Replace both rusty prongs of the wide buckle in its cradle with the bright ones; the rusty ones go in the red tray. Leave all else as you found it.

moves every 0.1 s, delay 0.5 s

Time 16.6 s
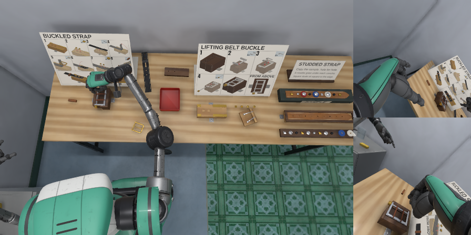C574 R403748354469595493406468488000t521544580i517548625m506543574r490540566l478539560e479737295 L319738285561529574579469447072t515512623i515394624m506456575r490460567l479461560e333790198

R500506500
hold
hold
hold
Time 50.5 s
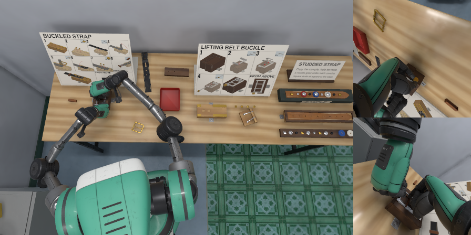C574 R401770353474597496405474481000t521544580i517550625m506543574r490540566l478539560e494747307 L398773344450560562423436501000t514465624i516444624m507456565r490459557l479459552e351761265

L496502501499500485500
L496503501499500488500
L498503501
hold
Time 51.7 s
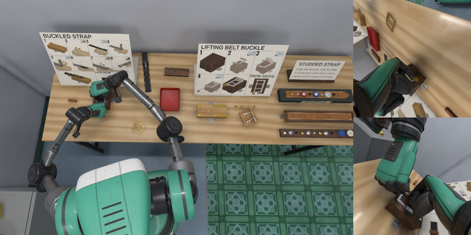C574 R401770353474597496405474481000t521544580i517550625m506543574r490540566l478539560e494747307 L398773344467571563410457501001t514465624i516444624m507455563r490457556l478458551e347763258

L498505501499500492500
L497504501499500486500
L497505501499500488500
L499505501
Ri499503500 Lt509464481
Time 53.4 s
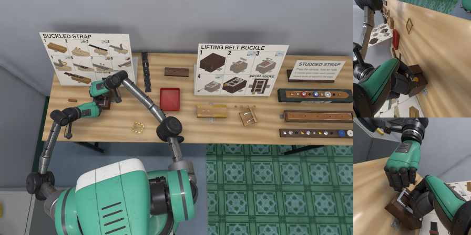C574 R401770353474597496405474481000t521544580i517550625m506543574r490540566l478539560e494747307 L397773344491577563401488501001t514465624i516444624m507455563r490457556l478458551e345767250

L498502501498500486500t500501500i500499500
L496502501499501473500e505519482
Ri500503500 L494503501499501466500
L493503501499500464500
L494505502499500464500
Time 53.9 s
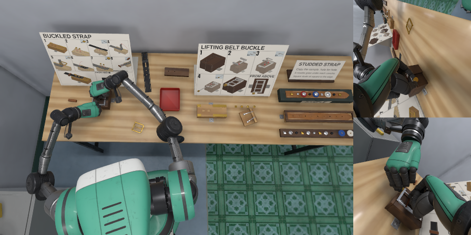C574 R401770353474597496405474481000t521544580i517551625m506543574r490540566l478539560e494747307 L397773344493578562400491501003t514467624i516442625m507455563r490457556l478458551e345767250

Ri499503500 L495506502499500464500t503499500
Ri499503500 L496507502499500464500
L497507503499500466500t504500501m499502511r500503510l501503508
L498504502499500478500t503494499i501504499m500502509r500503508l501503507
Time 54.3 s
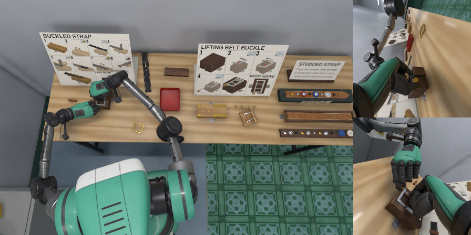C574 R401770353475597496405474481000t521544580i517550625m506543574r490540566l478539560e494747307 L396772343525575562405531502003t512467624i516442625m507455563r490457556l478458551e348775243

Ri499504500 L501503501500500491500t501493498m500501505r500501504l501501504
L502502501t500494499m500500499l500499499
Lt500495499m500500498r500499498
Lm500500498l500500498
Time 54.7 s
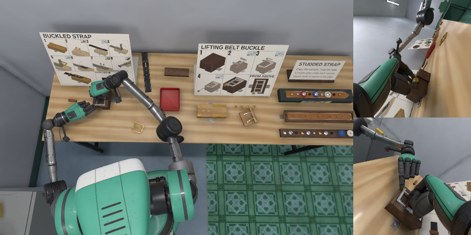C574 R401770353474597495405474481000t521544580i517550625m506543574r490540566l478539560e494747307 L394773344558554561431572501003t514467624i516441625m507456566r490458558l478459553e358786239

Lm500500498r500500498
Lm500500498r500500498l500500498
Lt500496499i500504499m500500497r500499498
Lt500498499i500502499m500500498
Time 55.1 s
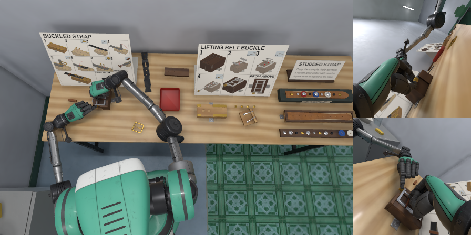C574 R401770353475597496405474481000t521544580i517550625m506543574r490540566l478539560e494747307 L394773344562549561437578501001t514465624i516442625m507457569r490459562l478460556e360788238

Lt500499500i500501500m500500501r500500501
L503501502t500501500i500499500l500500501
Lt500501500i500499500
Lt500502500i500498500
Ri499504501 Lt500503500i500497500
Lt500507500i500494500m500500501r500501501l500500501
Ri499505501 L502501501t500509501i499494500m500500502r500500502l500500502
Ri499504500 Lt500509501m500501503r500500502
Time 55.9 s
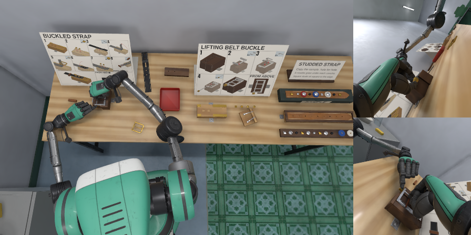C574 R401770353475597496405474481000t521544580i517550625m506543574r490540566l478539560e494747307 L394773344562549561437578501002t514466624i516441625m507457568r490459561l478460555e360788239

Lt500507501i499497500m500501503r500500502l501500502
L500500501500500502500m500500502r500500502
L502500500500500516500m500500502r500500502l501500501
Ri499503500 L505499498500500531500m500499502l500500501
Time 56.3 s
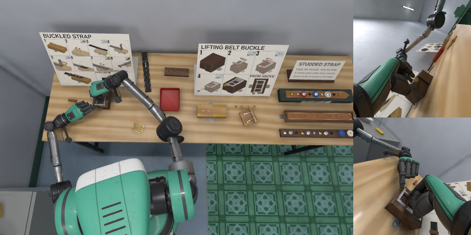C574 R401770353474597495405474481000t521544580i517551626m506543574r490540566l478539560e494747307 L395773344562549561437578501010t515471624i516435625m507456570r490459562l478460556e360788239

L506497497500500539500r500501501
L506497498501500541500t500498500r500501501l500501501
L506497499501500541500t500497500
L507498499501500541500t500497500
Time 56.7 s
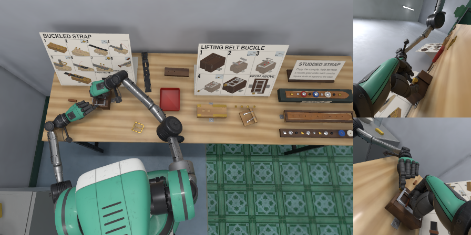C574 R401770353474597495405474481000t521544580i517551625m506543574r490540566l478539560e494747307 L395773344560551561435576501017t516477624i515432625m507457572r490459564l479460558e358787239

Ri499503500 L507501500500500541500i500501501
L506503502500500540500
L506506503500500540500
L505510505499500541500
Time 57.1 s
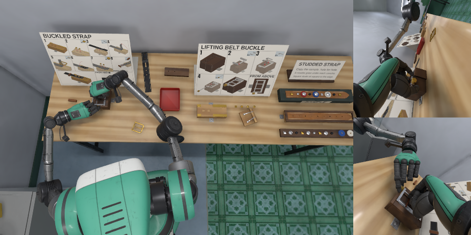C574 R401770353475597496405474481000t521544580i517551625m506543574r490540566l478539560e494747307 L396773343519576562403523501017t515476625i515432625m507456574r490460566l478461559e347774243

L504512506499499542500i500496501
L506505504501500538500i500495501
Ri499505501 L505501502501500525500i499494501
hold
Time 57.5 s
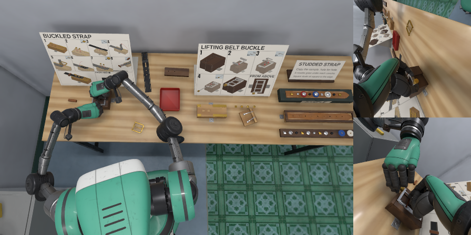C574 R401770353475597496405474481000t521544580i517550625m506543574r490540566l478539560e494747307 L398771342480575563403474501014t515475625i515434625m507456574r490460566l478461559e346764255

Li499495501
L502501501i498495500
Ri499505501 Lt500496500i499502500
L502502501t500494500i500505500
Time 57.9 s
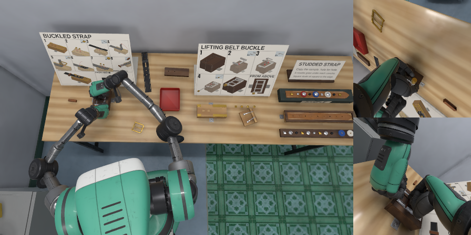C574 R401770353474597495405474481000t521544580i517549625m506543574r490540566l478539560e494747307 L398774343443553563432427500014t515475625i516435625m507456574r490460566l478461559e352759267

L502502501i500505500
Ri499505501 Lt500499500i500502500
Ri499505501 Lt501488496i502512496m500500499r500500499l501500499
Lt502476491i504524490m500500497r500500497l501500498
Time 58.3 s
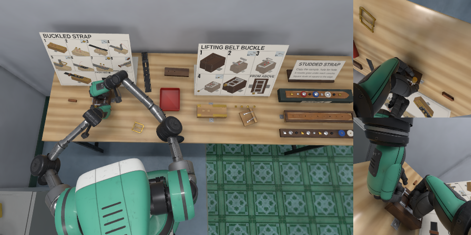C574 R401770353475597495405474481000t521544580i517549625m506543574r490540566l478539560e494747307 L398774343441551562435424500014t515474625i515433626m507456574r490460566l478461559e353759268

L500501500499500497500t503467486i505530485l501500497
Ri499504500 L499500500499500484500t503470487i504526487m500500497r500500497
L496498500499500469500t504468485i505527485m500500497r500500497l501500497
L493498500499500460500t504471487i504524488m500500497r500500497
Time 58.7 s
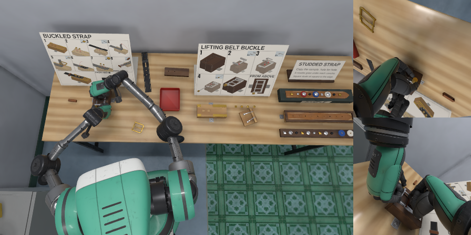C574 R401770353474597495405474481000t521544580i517550625m506543574r490540566l478539560e494747307 L398774343441551563435424500007t516469625i516438626m507456574r490460566l478461559e353759268

L492499500499500458500t503476490i503519491m500500497r500500497l500500498
L492500501499500459500t504481493i503515494m500500497r500500497l500500498
L492501501499501459500t503486496i500511496m500500497l500499498
L493503500499501459500t503490497i497509497m500500497r500499498
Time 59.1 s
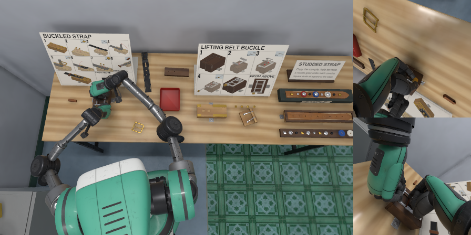C574 R401770353474597495405474481000t521544580i517550625m506543574r490540566l478539560e494747307 L398774343453563562420440501001t515466624i517444624m507456570r490460562l479461556e350761263

Ri499505501 L493504501499500458500t504493498i499505498m500500497l500499499e509530474
L493505502499500458500t504495499i500503499m500499498r499499499l500499499e518534479
Ri499505501 L494506502499500458500t505496499i500501499r499498500e525535484
L495506501499500459500t505493498i501505498m500500501l500499500e531534489
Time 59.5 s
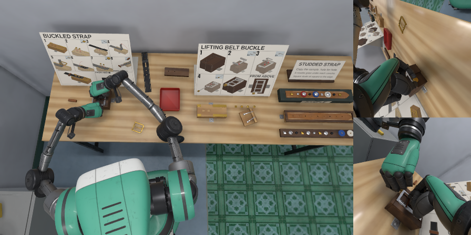C574 R401770353474597496405474481000t521544580i517550625m506543574r490540566l478539560e494747307 L397773343490578562401486501001t514466623i519442625m507456567r491460559l479461553e344767249

L496506501499500462500t504487496i502510496
Ri499505501 L497505501500500475500t504480493i503518493
Lt505473489i505525489m500500499r500499499
Lt505472487i505527487
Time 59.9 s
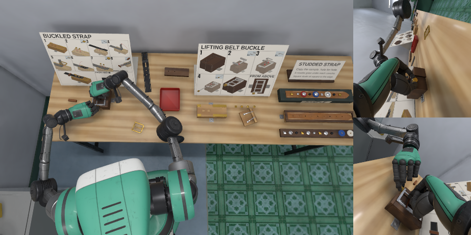C574 R401770353474597496405474481000t521544580i517550625m506543574r490540566l478539560e494747307 L396773343535571561410544502003t514467624i516441625m507455563r490459557l479459552e350779239

L501501501499500500500t505473488l500500499
Lt505475490i505524490m500499499
Ri499506501 Lt504479492i503521491r500500499
Lt503485495i503515495
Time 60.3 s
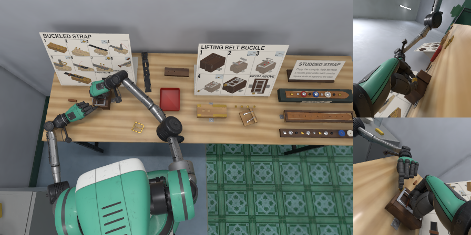C574 R401770353474597495405474481000t521544580i517550625m506543574r490540566l478539560e494747307 L395774343562549561437578502002t515465623i516441624m507456564r490458557l478459552e359788238

Lt501495498i500505498m500501500
Lt499500500i497500499m500501501r500500501
Lt500501500i499499499
Lt500502500i499499500
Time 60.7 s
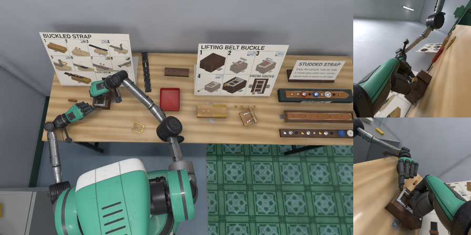C574 R401770353474597496405474481000t521544580i517550625m506543574r490540566l478539560e494747307 L395774343562550561437578501002t516465624i517441625m507455563r490457556l478459551e359787238

L501501501t501502500i499499500
Lt501506500i500496500m500500502r500500501l500500501
Li499494500m500500504r500500503l500501503
Lt500504500r500500504l501502506
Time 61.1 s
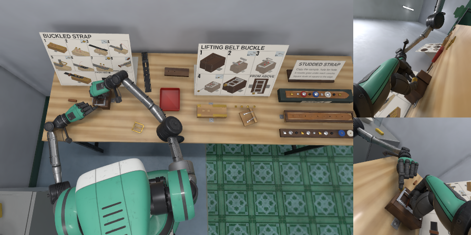C574 R401770353474597495405474481000t521544580i517550625m506543574r490540566l478539560e494747307 L395774343562550561437578501004t515467624i517439625m507456563r490457557l478459551e359787238

Lm499500506r500502505l500501504
L500500500500500502500m499500503r500501503l500500502
L502498499500500516500t500501501r500500502l500500502
Ri499505501 L504496498501500531500m500500502r500500502
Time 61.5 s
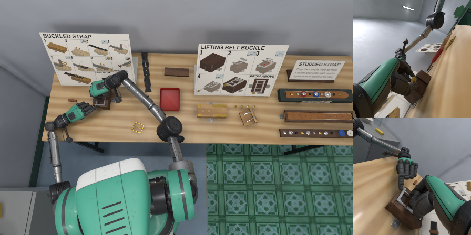C574 R401770353474597495405474481000t521544580i517551625m506543574r490540566l478539560e494747307 L395774343562550561437578501012t516472624i516435625m507456566r490457558l478459552e359788238

L505494498501500539500
L505496498501500541500m500500502l501500502
L506497499501500541500m500500502r500501501
L507498499501500541500m500500502
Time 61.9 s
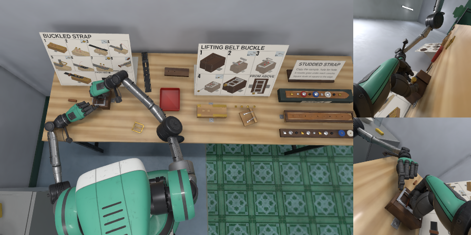C574 R401770353474597495405474481000t521544580i517551625m506543574r490540566l478539560e494747307 L395774343558555560431572501015t515474624i515432625m506456570r490459563l478460557e357786238

L507500500500500540500m500500502r500501501l500501501
L506503501500500540500i500500501
L506506503500500541500
Ri499504501 L506505504501500541500
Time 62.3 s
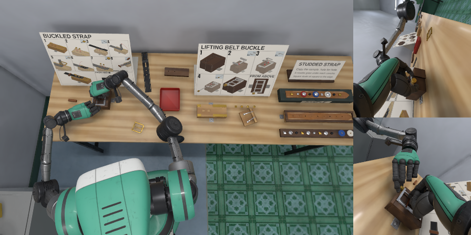C574 R401770353474597495405474481000t521544580i517551625m506543574r490540566l478539560e494747307 L396773343519576562403523502015t515474625i515432625m506456572r490459565l479460559e345773242

L506503504501499541500
L507503503501500538500
Ri500503500 L505501502501500524500
hold
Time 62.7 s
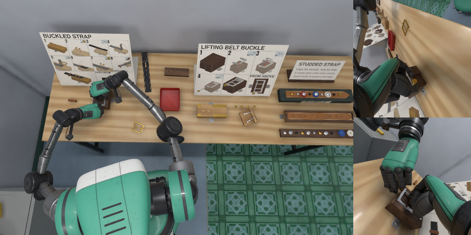C574 R401770353474597495405474481000t521544580i517551625m506543574r490540566l478539560e494747307 L398774342475574562406466502014t515474625i516433625m506457574r490460566l478461560e345763254

L501501501500500501500i499497501
hold
Li499497500
Ri499504501 Lt500496500i500503500
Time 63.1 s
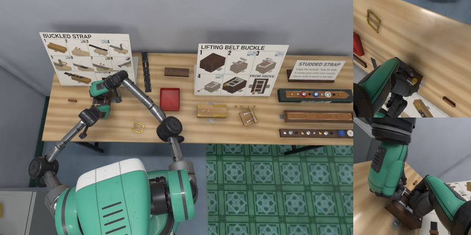C574 R401770353474597495405474481000t521544580i517551625m506543574r490540566l478539560e494747307 L398774343442552563434425500014t515474625i516434625m506456574r490460566l478461560e352758267

L500500501t500494500i500506500
L499500501t500494500
Lt500494498i501506498
Ri499503500 Lt501483495i503517494m500500498r500499498l501499498
Lt500498500i500499500m500500501r500500501l501500500
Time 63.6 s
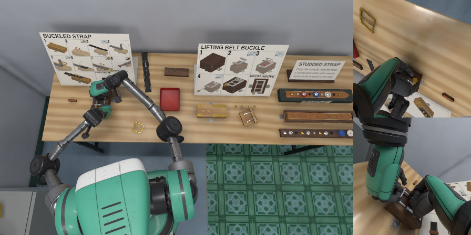C574 R401770353474597496405474481000t521544580i517550625m506543574r490540566l478539560e494747307 L398774343441551563435424500014t515474625i515434626m506456574r490460566l478461560e352758268

L500500500499500497500t500494499i500505499m499500500r499500500l500500499
L498499500499500484500t502484494i502515494m500500498r500500498l500500498
Ri499503500 L495497501499500469500t502479492i503520492
L493497501499500461500t502485495i502513495m500500497r500500497l501499497
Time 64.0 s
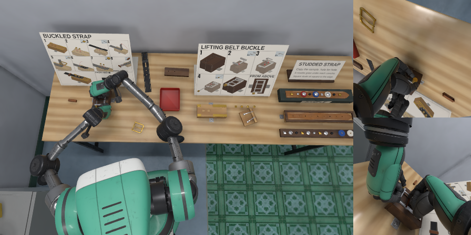C574 R401770353474597495405474481000t521544580i517550625m506543574r490540566l478539560e494747307 L398774343441551563434425500003t515467624i516441625m506456574r490460565l479461559e352758267

L492497501499500459500t502488496i502510496m500500497r500500497
Ri499503500 L493499501499500458500t502490497i501509497m500500497l501499498
L493500501499500458500t502491497i501508497m500500497r500500497l500500498
L492501501500500459500m500500497l500500498
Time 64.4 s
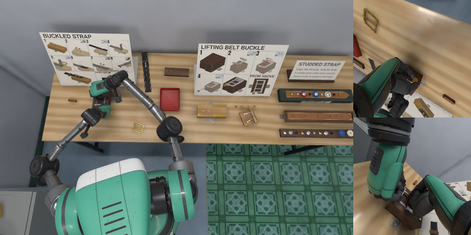C574 R401770353474597495405474481000t521544580i517550625m506543574r490540566l478539560e494747307 L398774343449560562424435501002t515467624i516442625m506456572r490460564l479461558e349760263

L492502501500500459500t503490497i502509497m500500497r500499497l500500498
Ri499504500 L493503501499500459500t503487496i502513495m500500497l500499498
L493504501499500458500t504484495i503517494m500500497r500499498l500499498
L494505501499500458500i503517493r500499498
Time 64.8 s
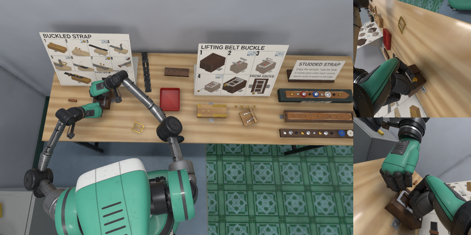C574 R401770353474597495405474481000t521544580i517550625m506543574r490540566l478539560e494747307 L397773343496579561400494501003t514467624i516442625m506456568r490460560l479460555e343766248

L495506501500499461500t503483494i503518493m500499498l500499499
L497505500500499475500t503485495i502516494r499499499
Ri499504501 Lt503487496i502515495r499498499
L500501501t503488496i502514495
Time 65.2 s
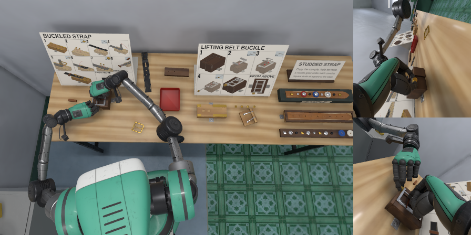C574 R401770353474597495405474481000t521544580i517550625m506543574r490540566l478539560e494747307 L395773343540568561413550502002t515466623i516441625m506456565r490459557l478459552e348777239

Ri499505501 Lt503490497i502512496
Lt502493498i501508497
Lt501498499i501503499
Lt500501500i500499500r500501500
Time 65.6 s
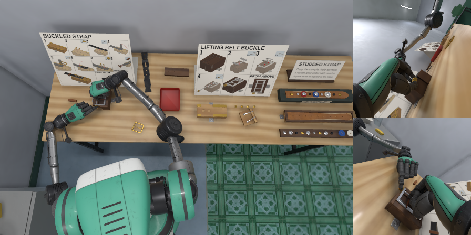C574 R401770353474597495405474481000t521544580i517550625m506543574r490540566l478539560e494747307 L395774343562549561437578501002t514465623i516441625m506455563r490458556l478458551e357786237

Lt500501500
Lt500502500i499499500
Lt500503500i499499500
Lt500506500i499495499m500500502r500500501l500501501
Li500494500m500499504r500500504l500500503
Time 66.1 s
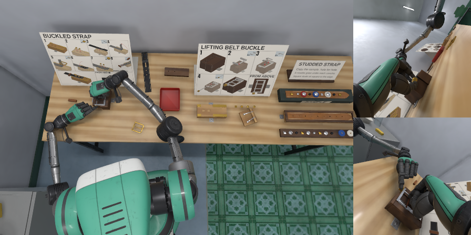C574 R401770353474597495405474481000t521544580i517550625m506543574r490540566l478539560e494747307 L395774343562549561437578501004t514466623i516440625m506455563r490457556l478458551e357786237

Lt501504501m500500505r500501503l500501504
Lm500502507r500502506l501503504
L500499500500500502500m500502506r500500504l501502504
L502498499500500516500i500501500r500500504l501501504
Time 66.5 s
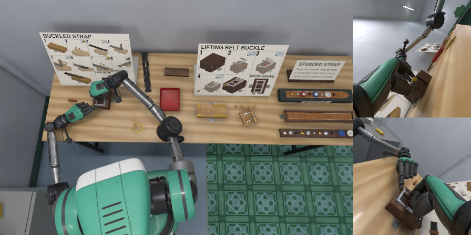C574 R401770353474597495405474481000t521544580i517550625m506543574r490540566l478539560e494747307 L395774343562549561437578501009t514470624i515437625m506455563r490458556l478458551e357786237

L504496498500500531500m500500502r500500502l500500502
L505495498501500539500m500500502r500500502l500500502
L506496498501500541500r500500502
L507497499500500541500
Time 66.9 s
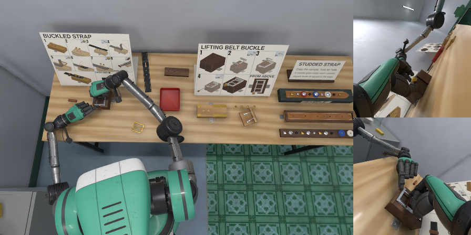C574 R401770353474597495405474481000t521544580i517550625m506543574r490540566l478539560e494747307 L395774343561550561436577501015t515474624i515432626m507457571r490459562l478461556e357786237

L507498499500500541500r500501501
L506500500500500541500
L506503501501500540500
L507503503501500540500
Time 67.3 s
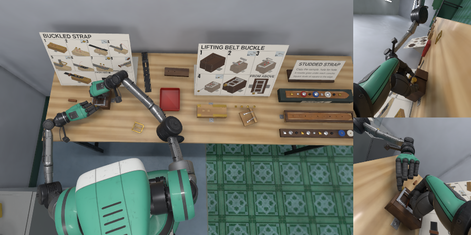C574 R401770353474597495405474481000t521544580i517550625m506543574r490540566l478539560e494747307 L396774343530573562407537501014t515474624i515432626m507457574r490459565l478461559e346774240

L507502502501500540500i499499500
L507502502501500541500i499498500
L506503502501500538500
L504501501500500525500i499498500
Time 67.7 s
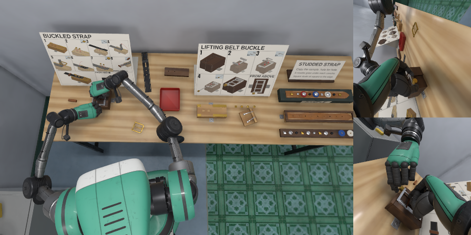C574 R401770353474597496405474481000t521544580i517550625m506543574r490540566l478539560e494747307 L397773342490578562401487501014t515474624i515433625m507457574r490460566l478461560e343763250

Li499497501
Li500499500
hold
L501501501
